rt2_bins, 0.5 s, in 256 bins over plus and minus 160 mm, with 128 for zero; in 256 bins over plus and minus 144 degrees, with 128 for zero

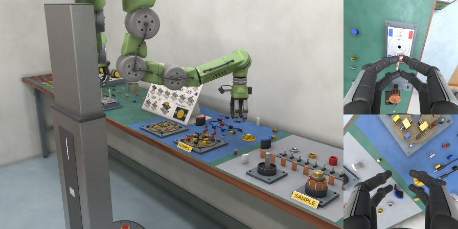R 475 -341 142, 0 0 -100, 60 80 0, 36, tips 18 -26 146, 18 26 147, -18 26 147, -18 -26 146. L 351 656 158, 0 0 -100, -100 -8 0, 7, tips 18 11 145, 18 -12 144, -18 -7 144, -18 6 144. Base. Camera -701 -1333 641, 60 74 -30, 78 -63 -2

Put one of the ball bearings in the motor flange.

0 128 128 128 128 128 128 183 128 128 128 128 128 128 128 128 128 128 128 128 132 126 121 128 128 128 255 128 128 128 128 128 128 128 128 128 128 128 128 128 128 128
